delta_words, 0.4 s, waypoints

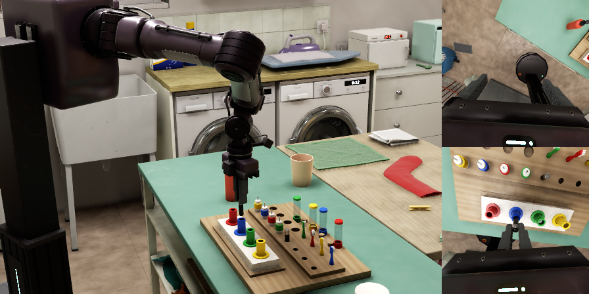R 33 654 1492, 0 100 0, 54 0 -84, 11. L -384 274 1968, 0 100 0, 69 0 -72, 110. Base. Camera 809, -1 32 95, 100 3 0

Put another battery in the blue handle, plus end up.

R down 3 tipaway 0 close 11 L near 1 tipaway 0 B500500500
